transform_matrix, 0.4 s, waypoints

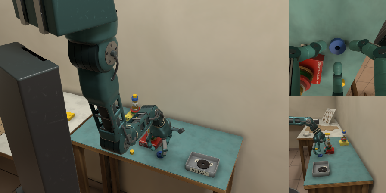R 458 122 39, 0 0 -100, -100 -5 0, 48, tips 0 -32 152, 28 16 152, -28 16 153. Base. Camera -330 -638 949, 59 64 -50, 73 -68 -2
matrix: 0.049 -0.999 -0.003 0.458 -0.999 -0.049 0.004 0.122 -0.004 0.003 -1.000 0.039; gripper: 0.048; thumb: 0.000 -0.032 0.152; index: 0.028 0.016 0.152; middle: -0.028 0.016 0.153
base: 0.000 0.000 0.000

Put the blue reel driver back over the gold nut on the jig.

matrix: 0.048 -0.999 -0.003 0.458 -0.999 -0.048 0.004 0.122 -0.004 0.003 -1.000 0.018; middle: -0.028 0.016 0.152
